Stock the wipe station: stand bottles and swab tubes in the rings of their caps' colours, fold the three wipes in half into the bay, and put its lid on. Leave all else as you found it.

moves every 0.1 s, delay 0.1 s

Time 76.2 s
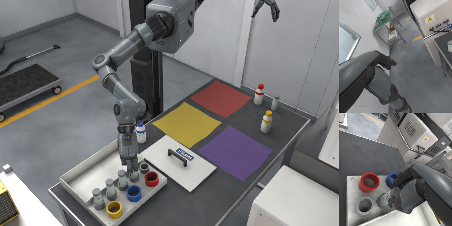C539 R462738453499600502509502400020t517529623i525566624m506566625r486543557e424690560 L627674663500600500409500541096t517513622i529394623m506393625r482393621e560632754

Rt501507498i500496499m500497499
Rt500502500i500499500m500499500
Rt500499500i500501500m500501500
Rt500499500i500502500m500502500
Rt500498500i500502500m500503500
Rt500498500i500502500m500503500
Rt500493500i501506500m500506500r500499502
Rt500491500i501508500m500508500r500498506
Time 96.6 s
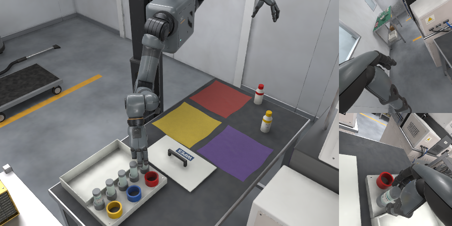C539 R472738464502600502509502400043t516517623i526576624m506577625r487540566e471728566 L627674664500600500409500541096t517513622i529394623m506393625r482393621e560632754

R500500501501500500500e551500489
R500501500e550495488
R500501500e548490488
Re547486487
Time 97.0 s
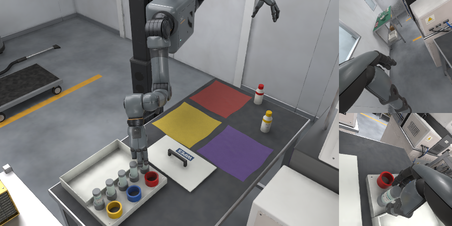C539 R472738464503600503509503400043t516517623i526576624m506577625r487540566e488728562 L627674664500600500409500541096t517513622i529394623m506393625r482393621e560632754

R500500500e545483486
Re543479485
R500500500e541474484
R500500500501500501500e538471484
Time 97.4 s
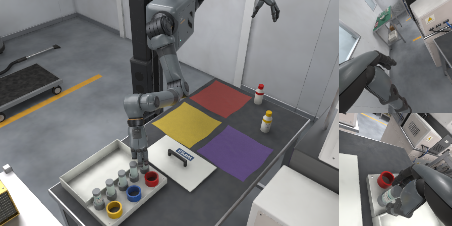C539 R472738464503600502509502400043t516517623i526576624m506577625r487540566e508720556 L627674664500600500409500541096t517513622i529394623m506393625r482393621e560632754

R500500501e534468484
Re532464484
R501500500e528461483
R501499500t501498500i500503500m500502500e524461484
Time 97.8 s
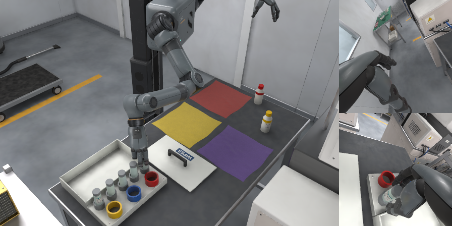C539 R472738464502600503509503400043t516517623i526576624m506577625r487540566e526702547 L627674663500600500409500541096t517513622i529394623m506393625r482393621e560631754

R501491500m500503500e514471488
R500481500t500498500m500502500e506483493
R499470501e502488494
R499463502e502487493
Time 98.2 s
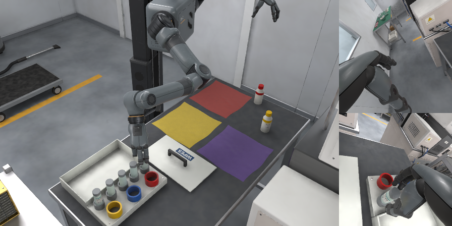C539 R472731464502600503509503400048t517515623i526579624m506579625r487540566e530693544 L627674663500600500409500541096t517513622i529394623m506393625r482393621e560631754

R498462512500498500500
R496467524500495500500
R495479536500493500500
R494492545500491500500
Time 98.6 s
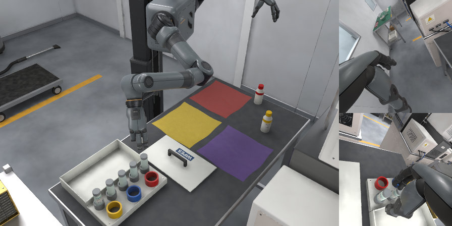C539 R471718471501600502513502401048t517515623i526579624m506579625r487540566e531689543 L627674663500600500409500541096t517513622i529394623m506393625r482393621e560631754

R493499549500490500500
R492501550500490500500e505500505
R492501550500490500500e505495501
R493501550500489500500e505487496
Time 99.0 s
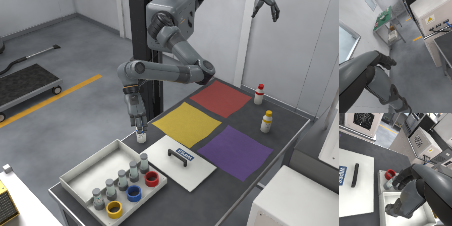C539 R467717494500600501529501404048t517515623i526579624m506579625r487540566e535689546 L627674663500600500409500541096t517513622i529394623m506393625r482393621e560631754

R494502548501489500500e504478491
R494505545501488500500e502472486
R495513536501491500500e498475487
R496521526e499478490
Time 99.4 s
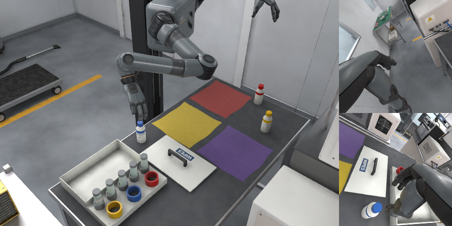C539 R465718511500600501542501409048t517515623i526579624m506579625r487540566e536681542 L627674664500600500409500541096t517513622i529394623m506393625r482393621e560631754

R498523516e500481493
R500519507e499485495
R500510502e499491497
Re500496499
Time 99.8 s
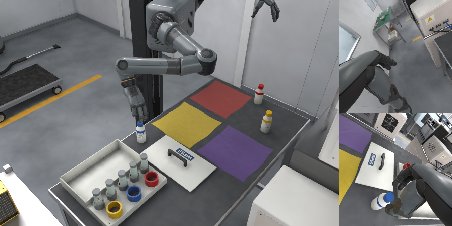C539 R464727517500600501544501410048t517515623i526579624m506579625r487540566e535672539 L627674663500600500409500541096t517513622i529394623m506393625r482393621e560631754

R500501500
hold
hold
R500501498499499500500e499497498
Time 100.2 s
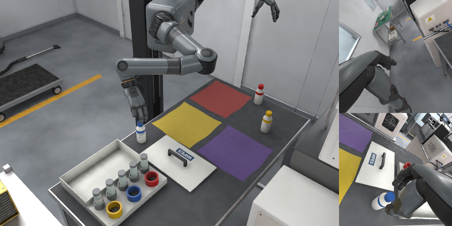C539 R464728517500600502544501410048t517515623i526579624m506579625r487540566e535672539 L627674664500600500409500541096t517513622i529394623m506393625r482393621e560631754

R499503497e498494496
R499506496499500500500e498492496
R500508496498500500500e498490496
R500510497e498495497
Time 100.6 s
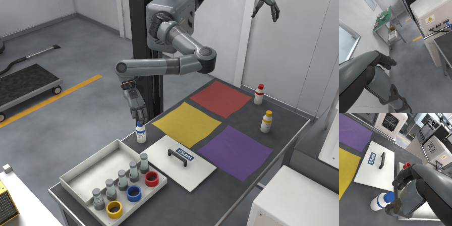C539 R464729516500600500544500410048t517515623i526579624m506579625r487540566e534670538 L627674664500600500409500541096t517513622i529394623m506393625r482393621e560632754

R500510498
R500510499
R500509499
R500508500
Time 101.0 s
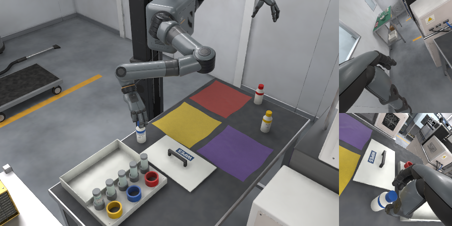C539 R464734515500600499544499410048t517515623i526579624m506579625r487540566e533670537 L627674664500600500409500541096t517513622i529394623m506393625r482393621e560632754

R500506500
R500503500
hold
hold
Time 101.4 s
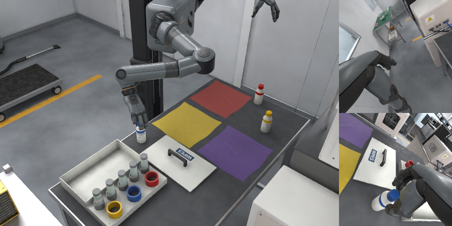C539 R464736515500600499544499410048t517515623i526579624m506579625r487540566e533671537 L627674664500600500409500541096t517513622i529394623m506393625r482393621e560632754

Rt500506500i500495500m500495500
Rt500511500i499490500m500489500
Rt500512500i499488500m500488500
Rt500511500i499489500m500487500
Rt500509500i500495500m500494500
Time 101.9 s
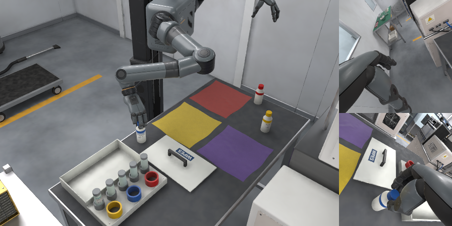C539 R464736515500600499544499410023t517527624i525567625m506566625r487540566e533671537 L627674664500600500409500541096t517513622i529394623m506393625r482393621e560632754

Rt500498500i500498500m500496499
Rt501503498i500498499
Rt501510497i500495499m500495498r500500497
Rt501516496i500494498m500494497
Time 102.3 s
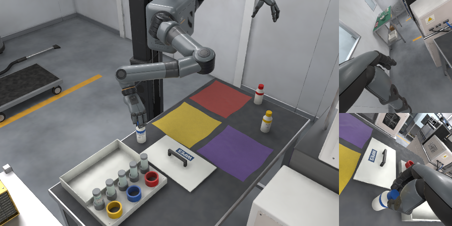C539 R464736515500600499544499410021t517527623i525565624m506563625r487540566e533671537 L627674664500600500409500541096t517513622i529394623m506393625r482393621e560632754

Rt501514496i500493498r500500497
Rt501514496i499492498m500492497r500500497
Rr500500497
Rr500500497
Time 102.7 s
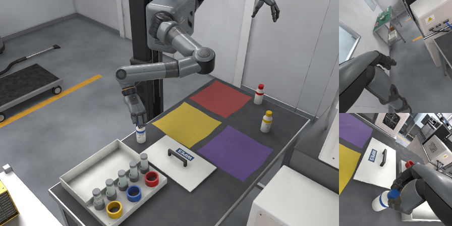C539 R464736515500600499544499410019t517529623i525565624m506563624r487540562e533671537 L627674664500600500409500541096t517513622i529394623m506393625r482393621e560632754

Rr500500497
hold
hold
R500492500r500501499
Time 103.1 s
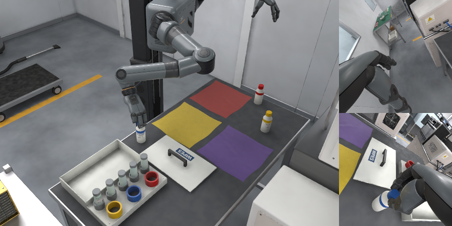C539 R464736515500600499544499410019t517529623i525565625m506563625r487540558e533671537 L627674663500600500409500541096t517513622i529394623m506393625r482393621e560632754

R499482500
R500473500e502486499
R500466500m500493497r500501499e501470496
R500461498e499459496 Le500500500
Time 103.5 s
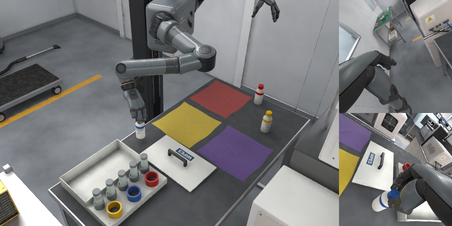C539 R464725515500600499544499410019t517529623i525565625m506563625r487541557e534664536 L627674663500600500409500541096t517513622i529394623m506393625r482393621e560631754

R499459495e498457498
R499460489e498462501
R499462482e501474503
R500469472500503501500e503486505
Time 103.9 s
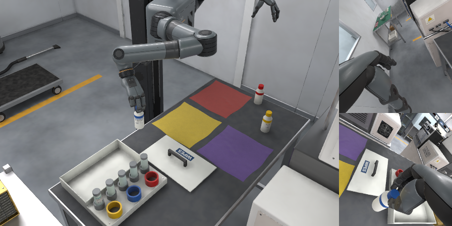C539 R464710511500600499544499410019t517529623i525565625m506563625r487542557e534651536 L627674664500600500409500541096t517513622i529394623m506393625r482393621e560632754

R500477465500506501500
R500486461500507500500
R500493459500508500500
R500497457500508500500
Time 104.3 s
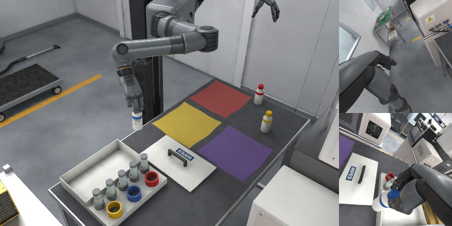C539 R464701496499600500536500407019t517529623i525565625m506563625r487542557e534647537 L627674664500600500409500541096t517513622i529394623m506393625r482393621e560632754

R500499457500507500500e497509496
R500500457499506500500e495512494
R500500457499506501500e494509494
R500500457499507501500
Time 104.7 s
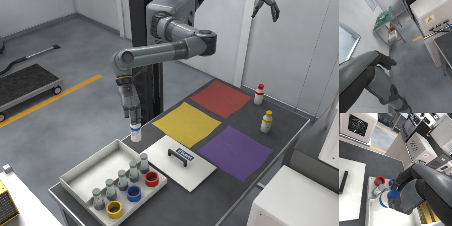C539 R464701475499600500526501403019t517529623i525565625m506563625r487542557e532650535 L627674663500600500409500541096t517513622i529394623m506393625r482393621e560631754

R500500458500507500500
R499500458500507500500
R499501457499506500500
R500501457499506500500
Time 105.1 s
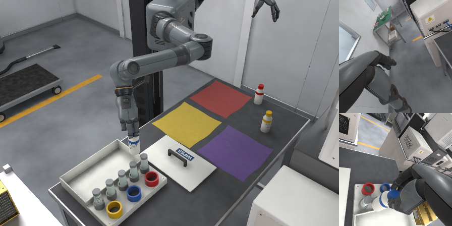C539 R464701460499600501517501401019t517529623i525565625m506563624r487542557e528652532 L627674664500600500409500541096t517513622i529394623m506393625r482393621e560632754

R500500457499507500500
R500500457499507501500
R500502458499507501500e479506489
R499512465499505500500
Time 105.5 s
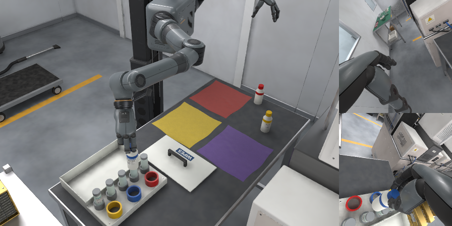C539 R464701441499600502507502400019t517529623i525565625m506563624r487542557e520656527 L627674663500600500409500541096t517513622i529394623m506393625r482393621e560632754

R499524473499504500500
R499530485
R500531495
R500526500
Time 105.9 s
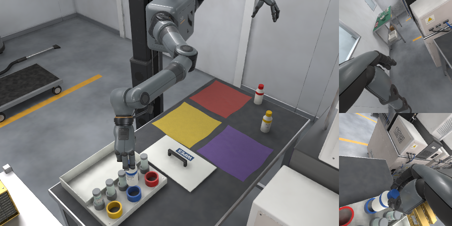C539 R464713431499600501502501400019t517529623i525565625m506563624r487542557e513663524 L627674663500600500409500541096t517513622i529394623m506393625r482393621e560632754

R500518501
R500508501
hold
hold
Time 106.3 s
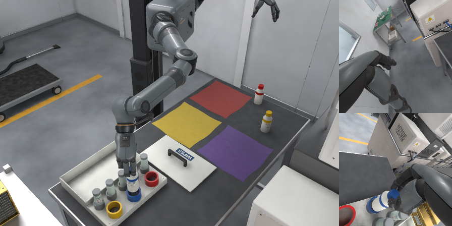C539 R464717431498600501502501400019t517529623i525565625m506563624r487542557e513665524 L627674663500600500409500541096t517513622i529394623m506393625r482393621e560632754

R500500500
hold
R499501500500500499500
R499502501499500499500
R499503501498500498500
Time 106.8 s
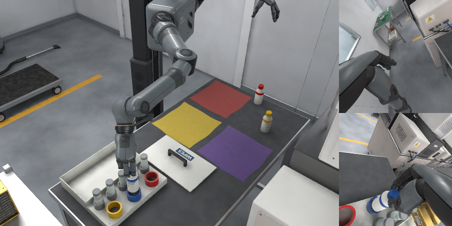C539 R464718431499600501502501400019t517529623i525565625m506563624r487542557e513665524 L627674663500600500409500541096t517513622i529394623m506393625r482393621e560632754

R500503501498500498500
R499503500499500498500
hold
R499501500
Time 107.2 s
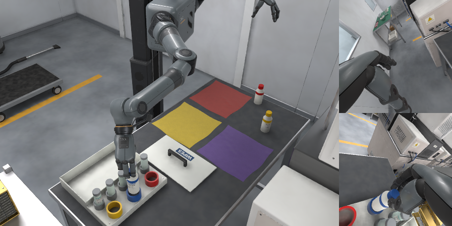C539 R463720431502600499502499400019t517529623i525565625m506563624r487542557e512665524 L627674663500600500409500541096t517513622i529394623m506393625r482393621e560632754

hold
Rt500514497i499492498r500501499
hold
hold
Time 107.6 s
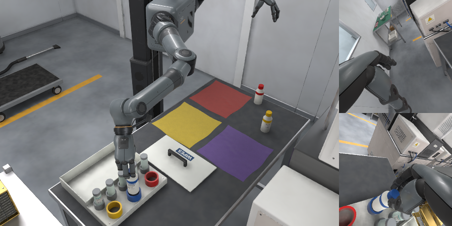C539 R463720431502600499502499400019t516528623i525564625m506563624r486543556e512665524 L627674663500600500409500541096t517513622i529394623m506393625r482393621e560632754

R500501500
R501504500
R501505500
R500505500
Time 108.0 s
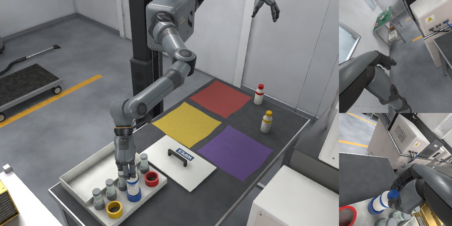C539 R464721431502600499502499400019t516528624i525564625m506563624r486543556e512666524 L627674663500600500409500541096t517513622i529394623m506393625r482393621e560632754

R500505500e499500500
R500505500e501499501
R499505501
R500505501
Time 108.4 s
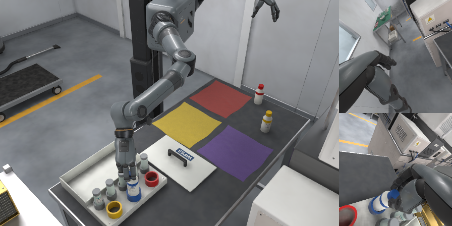C539 R464724431502600499502499400019t516528624i525564625m506563624r486543556e512666524 L627674663500600500409500541096t517513622i529394623m506393625r482393621e560632754

R500504500
R500505500
R499505500
R500505500
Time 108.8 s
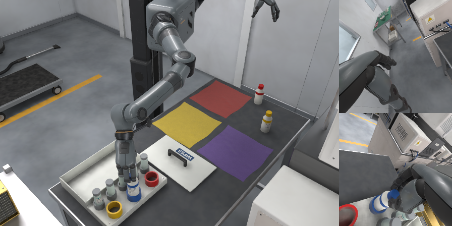C539 R463726431502600499502499400019t516528624i525564625m506563624r486543556e512667524 L627674663500600500409500541096t517513622i529394623m506393625r482393621e560632754

R500505501
R501505501
R500505500
R500504500
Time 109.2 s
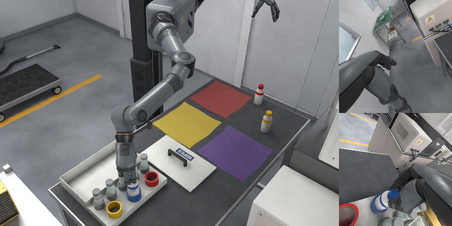C539 R464728431502600499502499400019t516528624i525564625m506563624r486543556e511668524 L627674663500600500409500541096t517513622i529394623m506393625r482393621e560632754

R500499500t502514496m500494498
hold
hold
hold
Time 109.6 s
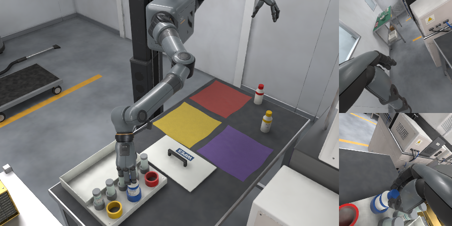C539 R463728431502600499502499400019t516529623i525564625m506563625r486543556e511669524 L627674663500600500409500541096t517513622i529394623m506393625r482393621e560632754

hold
R500500501
Rt501511497i500493498m500495498
Rt501504499i500497499m500498499
Rt500499500i500501500m500501500
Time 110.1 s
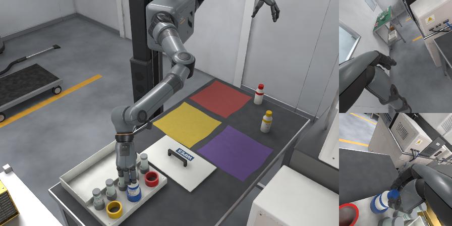C539 R463728431502600499502499400019t516528623i525564625m506563625r486543556e511669524 L627674664500600500409500541096t517513622i529394623m506393625r482393621e560632754

Rt500499500
Rt500499500i500502500m500502500
Rt500498500i500502500m500502500
Rt500495500i500505500m500506500r500500501
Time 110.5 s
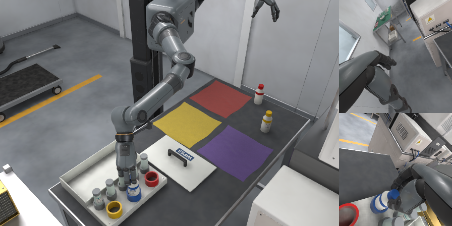C539 R464728431502600499502499400023t516526624i525567625m506565625r486543556e511669524 L627674664500600500409500541096t517513622i529394623m506393625r482393621e560632754

Rt500490500i501510500m500511500r500499505
Rt500491500i501510500m500511500r500497506
Rr500498507
Ri500502500r500499505
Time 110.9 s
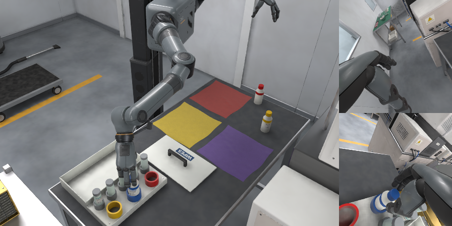C539 R464728431502600499502499400043t516517624i526577625m506577625r487541561e511669524 L627674663500600500409500541096t517513622i529394623m506393625r482393621e560632754

Rr500500504
hold
hold
Rt501500500
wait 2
Re501508502
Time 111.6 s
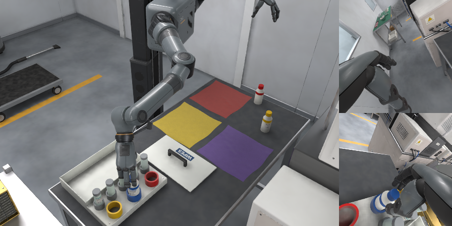C539 R464728431502600499502499400046t517516624i526578625m506578625r487540566e511669524 L627674663500600500409500541096t517513622i529394623m506393625r482393621e560632754

R499500500e500521504
R499500500e498532507
R499500500e494536508
R499500500499501499500e490537509
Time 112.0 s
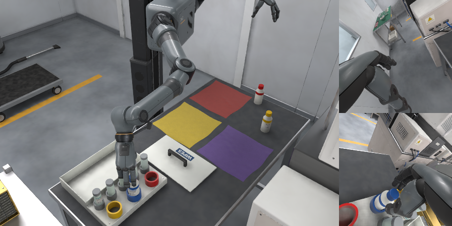C539 R463728431502600499502499400046t517516624i526578625m506578625r487540566e511677525 L627674663500600500409500541096t517513622i529394623m506393625r482393621e560632754

Re486536509
R499500500e482534509
R499500500e478531509
R499499500e475529510
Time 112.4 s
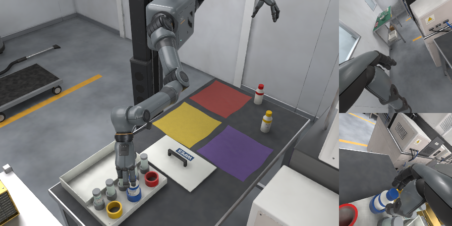C539 R464728431502600498502498400046t517516624i526578625m506578625r487540566e503695530 L627674664500600500409500541096t517513622i529394623m506393625r482393621e560632754

Re471527510
Re468524511
R499499500e465520511
Re463516510
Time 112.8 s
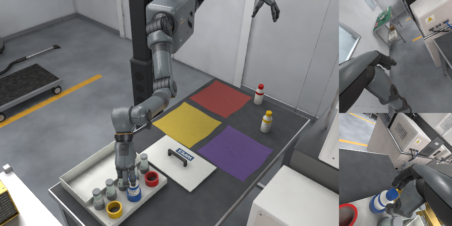C539 R464728431502600499502499400046t517516624i526578625m506578625r487540566e493704534 L627674663500600500409500541096t517513622i529394623m506393625r482393621e560632754

R499498499e461512510
Re459507510
Re458503510
R499498500e457498509
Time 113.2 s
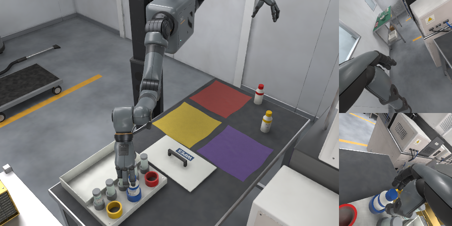C539 R464728431502600499502499400046t517516624i526578625m506578625r487540566e476709538 L627674663500600500409500541096t517513622i529394623m506393625r482393621e560632754

R500498500499500499500e457493509
R500497499e457487508
R500497499t500499500i500501500m500501500e460483506
R500490499e474485502
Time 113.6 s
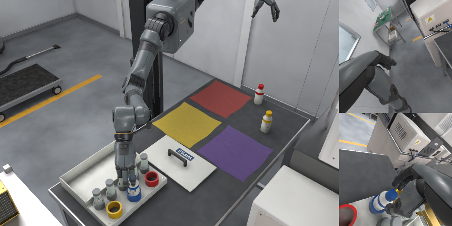C539 R463728431502600499502499400046t517516624i526578625m506578625r487540566e457706541 L627674663500600500409500541096t517513622i529394623m506393625r482393621e560632754

R500481500
R502470501499499500500
R504463502
R515465507500497500500
